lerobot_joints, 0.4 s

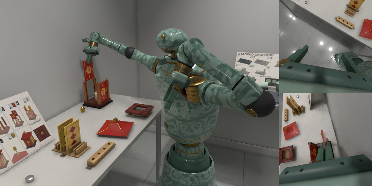R joints 125 67 -84 48 -110 123 -103, 560 -547 316, 39 45 -80, 76 -65 0, 3. L joints 89 105 -21 139 -106 127 -23, 306 374 329, 43 0 -90, -32 -93 -15, 110. Torso joints 215. Base. Camera 604 1119 649, -23 -91 -33, -97 26 -2
{"right_j1.pos": 125.3, "right_j2.pos": 67.1, "right_j3.pos": -83.8, "right_j4.pos": 47.8, "right_j5.pos": -109.7, "right_j6.pos": 122.7, "right_j7.pos": -102.6, "right_grip.pos": 3, "left_j1.pos": 89.2, "left_j2.pos": 104.5, "left_j3.pos": -20.8, "left_j4.pos": 138.6, "left_j5.pos": -106.0, "left_j6.pos": 126.9, "left_j7.pos": -23.1, "left_grip.pos": 100, "t1.pos": 214.6, "forward.pos": 0.0, "left.pos": 0.0, "turn_left.pos": 0.0}

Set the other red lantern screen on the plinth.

{"right_j1.pos": 124.3, "right_j2.pos": 68.6, "right_j3.pos": -85.5, "right_j4.pos": 50.0, "right_j5.pos": -106.2, "right_j6.pos": 119.3, "right_j7.pos": -100.8, "right_grip.pos": 0, "left_j1.pos": 89.4, "left_j2.pos": 104.7, "left_j3.pos": -21.3, "left_j4.pos": 138.7, "left_j5.pos": -106.0, "left_j6.pos": 126.5, "left_j7.pos": -22.9, "left_grip.pos": 100, "t1.pos": 215.4, "forward.pos": 0.0, "left.pos": 0.0, "turn_left.pos": 0.0}
